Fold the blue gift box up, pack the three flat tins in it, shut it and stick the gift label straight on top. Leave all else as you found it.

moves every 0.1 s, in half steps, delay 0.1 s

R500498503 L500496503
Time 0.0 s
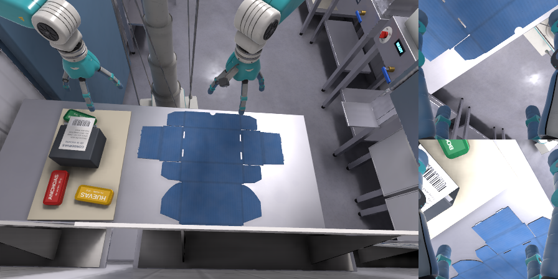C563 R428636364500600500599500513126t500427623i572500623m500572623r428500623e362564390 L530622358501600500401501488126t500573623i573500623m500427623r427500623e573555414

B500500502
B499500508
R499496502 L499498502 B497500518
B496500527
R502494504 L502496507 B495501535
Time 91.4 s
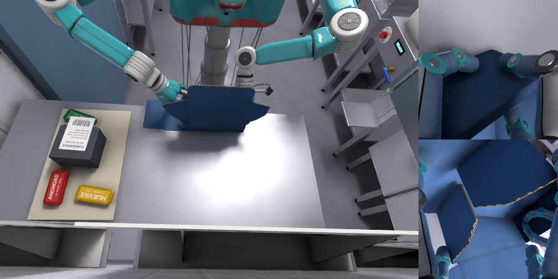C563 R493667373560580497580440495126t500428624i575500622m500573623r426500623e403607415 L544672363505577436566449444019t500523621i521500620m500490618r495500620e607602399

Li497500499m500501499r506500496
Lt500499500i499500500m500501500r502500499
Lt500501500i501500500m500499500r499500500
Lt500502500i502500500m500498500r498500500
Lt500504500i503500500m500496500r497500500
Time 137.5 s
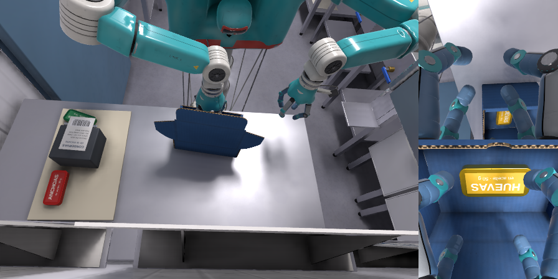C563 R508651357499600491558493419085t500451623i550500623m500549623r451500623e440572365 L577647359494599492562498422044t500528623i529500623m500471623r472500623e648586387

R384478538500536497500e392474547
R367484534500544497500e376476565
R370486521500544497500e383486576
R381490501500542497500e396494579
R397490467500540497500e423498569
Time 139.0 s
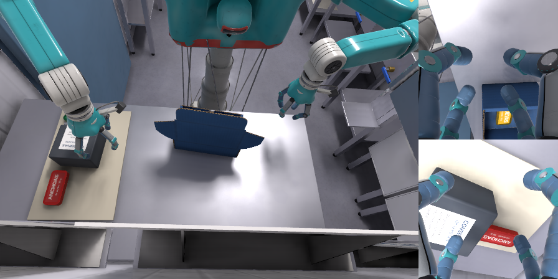C563 R430646322498600491460491409085t500451623i550500623m500549623r451500623e401572390 L577647359494599492562497422044t500528623i529500623m500471623r472500623e648586387

R410504426498536499500
R412506431498534499500
R417506434496532499500
R446504459497522500500
R479500485
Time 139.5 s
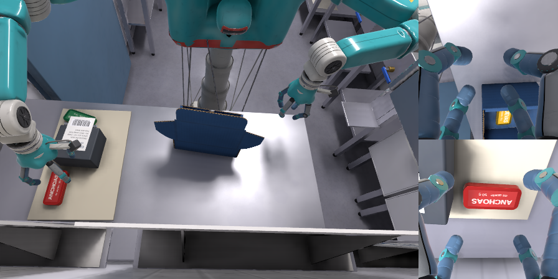C563 R407649304498599490434491426085t500451623i550500623m500549623r451500623e409581380 L577647359494599492562497422044t500528623i529500623m500471623r472500623e648586387

R496496499
hold
R497500503
R482526500500504500500
R459560499500506500500
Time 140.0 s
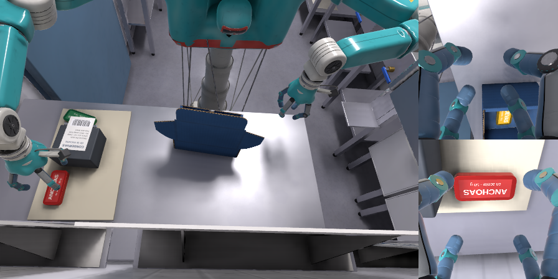C563 R405650303497599490432491427085t500451623i550500623m500549623r451500623e409583379 L577647359494599492562497422044t500528623i529500623m500471623r472500623e648586387

R462578499
R479578500
R494566500497502500500e513540490
R500554503e512530492
R500540503
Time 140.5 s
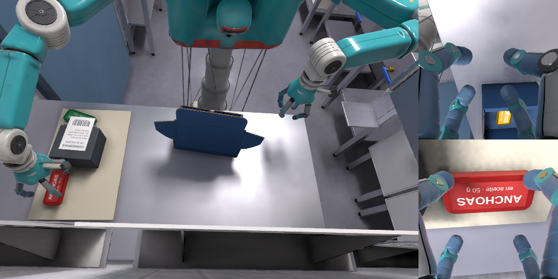C563 R399671302497599490430491429085t500451623i549500623m500549623r451500623e413596376 L577647359494599492562497422044t500528623i529500623m500471623r472500623e648586387

R499528502
R500512500
hold
R500496503
hold
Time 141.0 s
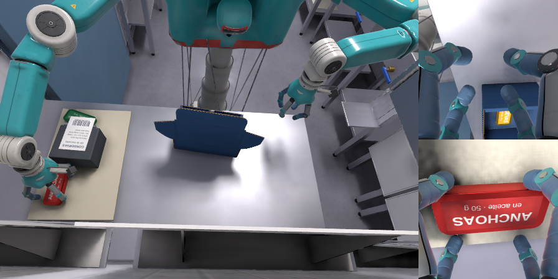C563 R399675302497599489430490429085t500451623i549500623m500549623r451500623e414599375 L577647359494599492562497422044t500528623i529500623m500471623r472500623e648586387

Rt500502500i498500500m500497500r503500500
R500500500501500498500t500510500i490500500m500489500r511500500
R500502500503500497500t500511500i488500500m500488500r512500500
Rt500512500i488500500m500488500r512500500
R500498503501500498500i495500500
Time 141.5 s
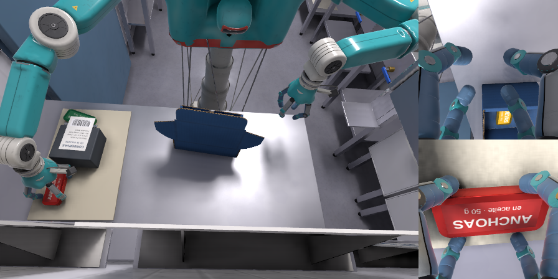C563 R399675302498600491430492429067t500460623i541500624m500540623r459500623e416600374 L577647359494599492562497422044t500528623i529500623m500471623r472500623e648586387

Rt500508498i488500497m500487497r513500497
Rt500519495i472500491m500472491r529500491
Rt500529488i459500481m500460481r541500481
Rt500528489i461500483m500461482r540500482
Rm500462483
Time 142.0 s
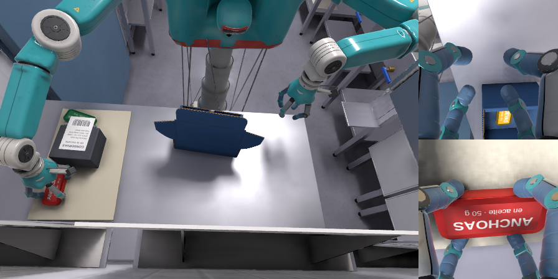C563 R399676302499600491430493429062t500462623i539500623m500538622r462500623e417601374 L577647359494599492562497422044t500528623i529500623m500471623r472500623e648586387

R499496502r539500483
R499488502
R500476503
R500454503
R500430503
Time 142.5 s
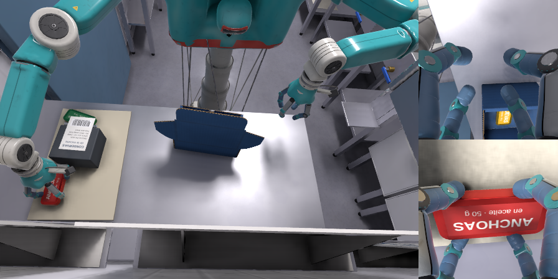C563 R399671302499600491430493429062t500463622i538500623m500537622r462500623e414597375 L577647359494599492562497422044t500528623i529500623m500471623r472500623e648586387

R500402503
R500382503
R506404505500498500500e487442512
R514446512500494500500e487460512
R533474526503488500500e478466526
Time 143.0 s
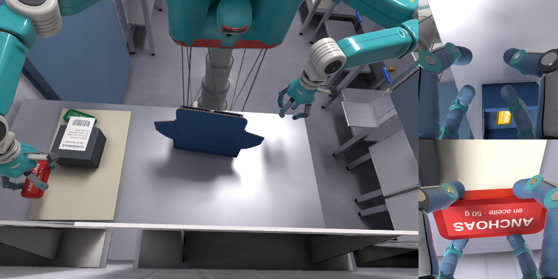C563 R400649303498600491431492428062t500463622i538500623m500537622r462500623e409582379 L577647359494599492562497422044t500528623i529500623m500471623r472500623e648586387

R556486542503480500500
R582490561502470501500
R601490575501462498500
R615490587501458498500
R621492592503456500500e481472531
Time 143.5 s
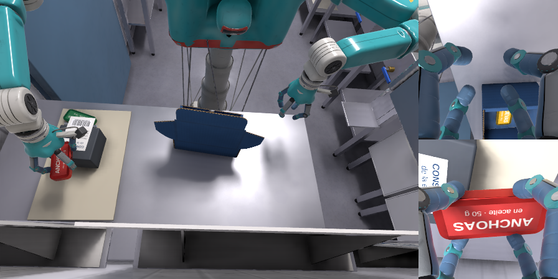C563 R420646317500600492451493413062t500463622i538500623m500537622r462500623e400573391 L577647359494599492562497422044t500528623i529500623m500471623r472500623e648586387

R624494595503454500500e493474518
R624496595503452500500e499482507
R614496591501456498500e506486500
R604496588503460497500
R594500593501462498500
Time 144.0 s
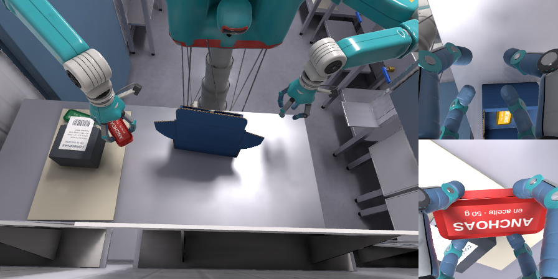C563 R454646345503600494495494400062t500463622i538500623m500537622r462500623e400568392 L577647359494599492562498422044t500528623i529500623m500471623r472500623e648586387

R587502595501464498500
R587502587501464498500
R589504568501464498500
R595506539501464498500
R603510514501464498500e582506428
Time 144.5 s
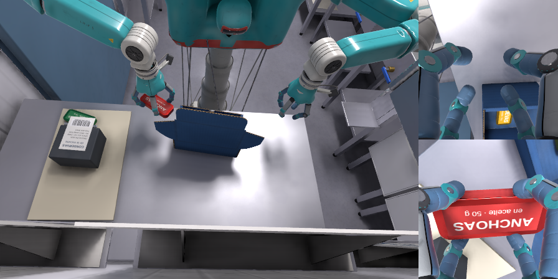C563 R476647364505600495525494403062t500463622i538500622m500537622r462500623e409569382 L577647359494599492562497422044t500528623i529500623m500471623r472500623e648586387

R609514493498466499500
R610516478498466499500
R616520462498464499500
R615520445498466499500
R580514458500476497500
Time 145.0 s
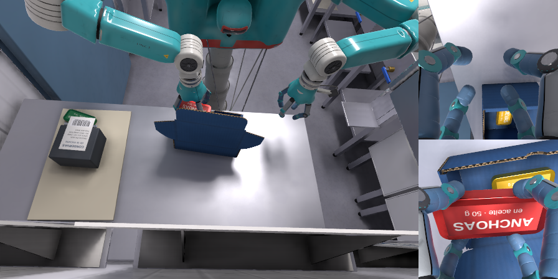C563 R506652358507600497555494417062t500463622i538500622m500537622r462500623e437575365 L577647359494599492562497422044t500528623i529500623m500471623r472500623e648586387

R533504483i462500484m499462483
R501496498m499462483
Rm499462483
Rm499462483
Rm499462483
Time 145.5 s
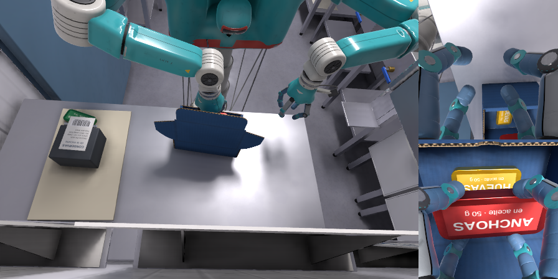C563 R513653354508600498561493421062t500463622i538500623m500537622r462500623e441577364 L577647359494599492562497422044t500528623i529500623m500471623r472500623e648586387

R498514499m498462483
R498552496m498462483e511528493
R500576494m498462483e518542491
R500572494497500500500m498462483
R500554497m498462483
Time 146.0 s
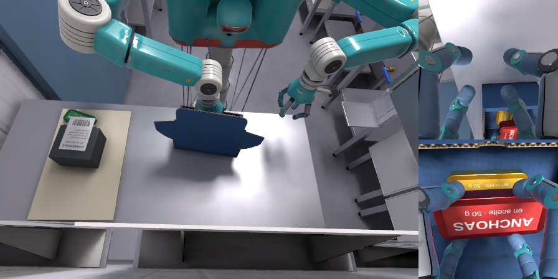C563 R513667352508600497561493421062t500463622i538500623m500537622r462500623e443584362 L577648359494599492562498422044t500528623i529500623m500471623r472500623e648586387

R499536502m498462483
R499522502m498462483
Rm498462483
R500500503m498462483
Rm498462483
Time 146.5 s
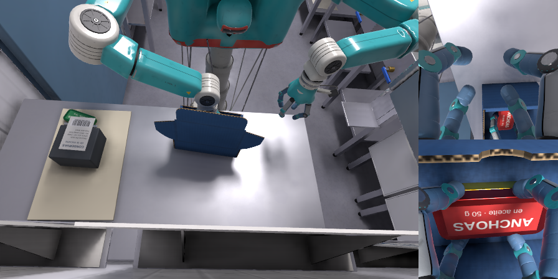C563 R513673352508600497561492421062t500463622i538500622m500537622r462500622e444588362 L577647359494599492562497422044t500528623i529500623m500471623r472500623e648586387

Rm498462483
Rt500517495i476500493m499475492r525500492
Rt500503500i496500500m500495500r505500500
Rt500499500i501500500m500501500r499500500
Rt500498500i502500500m500502500r498500500
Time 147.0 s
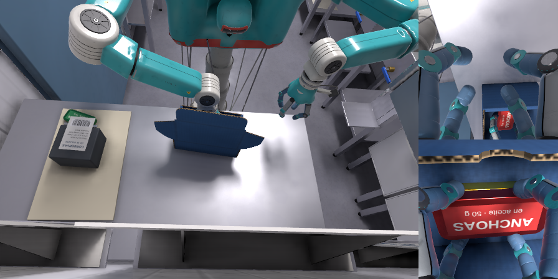C563 R513673352508600497561492421065t500461623i540500623m500539623r460500623e444588362 L577647359494599492562497422044t500528623i529500623m500471623r472500623e648586387

Rt500497500i503500500m500503500r497500500
Rt500494500i505500500m500506500r495500500
Rt500491500i509500500m500509500r491500500
Ri507500500m500508500
Rt500496500i504500500m500505500r496500500
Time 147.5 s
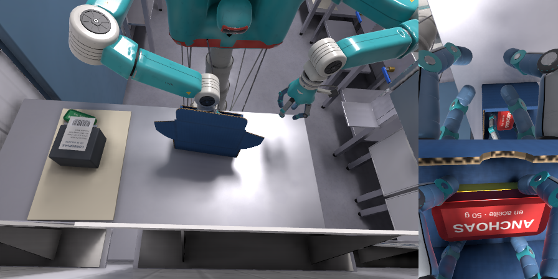C563 R513673352508600497561492421083t500452623i548500623m500548623r452500623e444588362 L577647359494599492562497422044t500528623i529500623m500471623r472500623e648586387

Rm500501500
hold
hold
hold
R500496500
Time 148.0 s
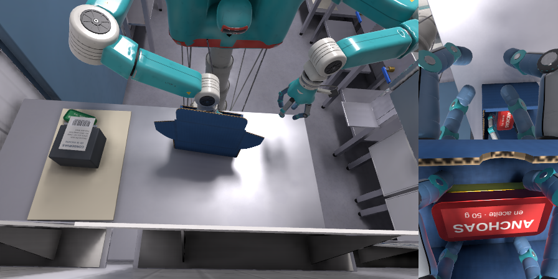C563 R513673352508600497561492421085t500451623i549500623m500549623r451500623e444588362 L577647359494599492562497422044t500528623i529500623m500471623r472500623e648586387

R500488500
R500470503
R499442507
R494410510
R484400518e473436514
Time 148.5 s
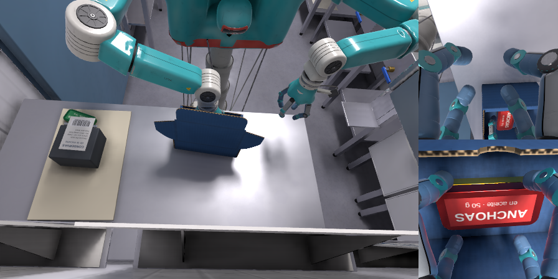C563 R513665353508600497561492421085t500451623i549500623m500549623r451500623e441581363 L577647359494599492562498422044t500528623i529500623m500471623r472500623e648586387

R468422528500496500500e463444519
R445448537499492502500
R413466544496484505500
R383478548492476506500
R369486543489472507500
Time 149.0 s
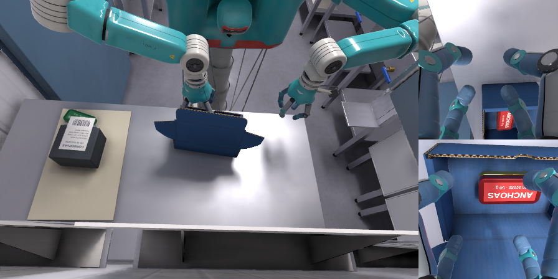C563 R498648361507600494568491427085t500451623i549500623m500549623r451500623e423570372 L577647359494599492562498422044t500528623i529500623m500471623r472500623e648586387

R367488534491472508500
R379492513494474508500e407488589
R390496493494476508500e425490586
R396498480492476506500e436494585
R397498470492478506500
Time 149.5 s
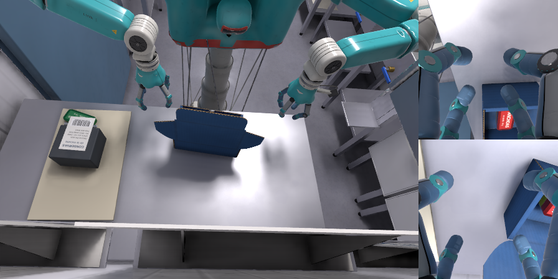C563 R464647365503599487584490447085t500451623i549500623m500549623r451500623e397567397 L577647359494599492562498422044t500528623i529500623m500471623r472500623e648586387

R397498460494478508500
R400498451492476509500
R401498440492476509500
R402496430494478510500
R404496418494478510500
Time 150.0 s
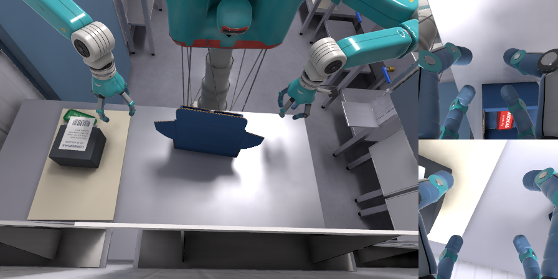C563 R434647349499598481595495469085t500451623i549500623m500549623r451500623e390568410 L577647359494599492562497422044t500528623i529500623m500471623r472500623e648586387

R407496405492476509500
R409498394492476509500e514506465
R424498404494480508500
R460496448
hold
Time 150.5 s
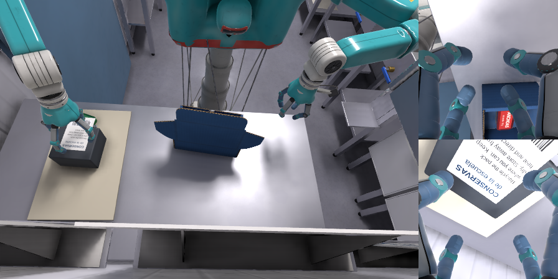C563 R414647326497597476599499486085t500451623i549500623m500549623r451500623e392570403 L577647359494599492562497422044t500528623i529500623m500471623r472500623e648586387

R500496503
hold
Rt500490500i486500500m500510500r514500500
Rt500491501i491500503r509500503
Rt500491501i489500502m500509500r511500502
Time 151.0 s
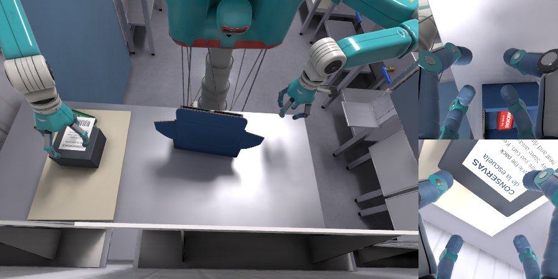C563 R414647326497597476599500486093t500446623i544500623m500553623r456500623e392570403 L577647359494599492562497422044t500528623i529500623m500471623r472500623e648586387

Rt500493501i483500497m500507500r517500497
Rt500492500i483500497m500506500r517500497
Rt500492499i483500495m500506500r517500495
Rt500495499i484500494m500505500r516500494
Ri484500493r516500493
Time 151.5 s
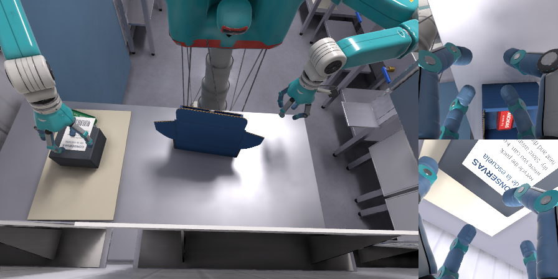C563 R414647326497597476599500486117t500434623i523500621m500564623r477500621e392570403 L577647359494599492562497422044t500528623i529500623m500471623r472500623e648586387

Ri485500492r515500492
Ri486500491r514500491
Ri487500490r513500490
Ri488500490r512500490
Ri488500489r512500489
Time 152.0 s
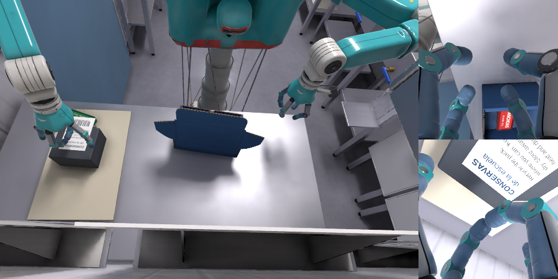C563 R414647326497597476599500486120t500433623i505500611m500566623r495500611e392570403 L577647359494599492562497422044t500528623i529500623m500471623r472500623e648586387

Ri488500489r512500489 B498500499
B487500495
B472500488
B459500482
B451500478
